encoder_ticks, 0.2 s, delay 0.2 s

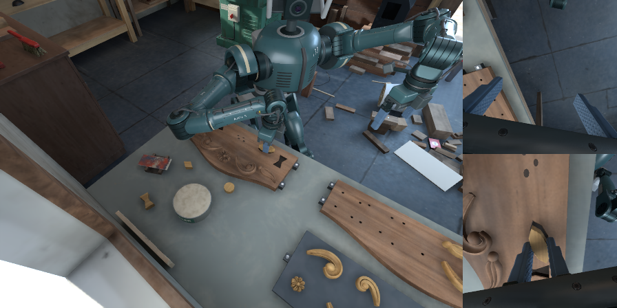R joints 79 60 -65 132 97 -106 32, 325 -221 51, -1 -1 -100, -65 76 0, 22. L joints 122 24 -100 80 118 -99 55, 480 103 201, 0 0 -100, 0 100 0, 110. Torso joints 246. Base. Camera 771 -518 697, -57 20 -79, 37 93 -3
2949,2730,1312,3555,3154,842,2409,22,3439,2319,913,2953,3393,923,2679,110,246,0,0,2048

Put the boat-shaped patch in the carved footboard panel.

2952,2737,1304,3559,3154,852,2409,1,3439,2319,913,2953,3393,922,2679,110,245,0,0,2048
